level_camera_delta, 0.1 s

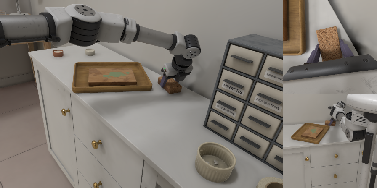R 156 402 821, -13 87 48, 91 -9 40, 58. Camera 427, 4 49 87, 100 -9 0

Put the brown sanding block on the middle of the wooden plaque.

R500478500500500500491
